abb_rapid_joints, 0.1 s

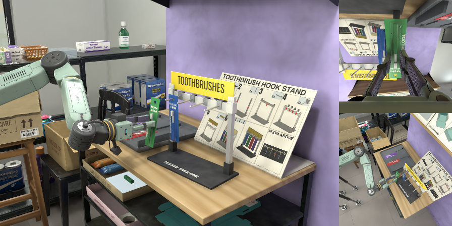R joints -3 111 111 110 151 108 60, 786 -292 986, 97 22 -8, -22 97 -1, 22. Torso joints 618. Base. Camera 304 -1253 1350, 49 82 -29, 86 -51 0
MoveAbsJ [-2.7,111.3,111.0,109.5,150.7,107.7,60.3], vmax, fine, tool0;
g_MoveTo 21.6;
Set_torso [618.2];
Set_base [0.0,0.0,0.0];

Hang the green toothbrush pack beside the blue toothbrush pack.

MoveAbsJ [9.6,111.3,120.0,100.1,153.0,110.3,57.7], vmax, fine, tool0;
g_MoveTo 19.7;
Set_base [0.1,0.0,0.0];
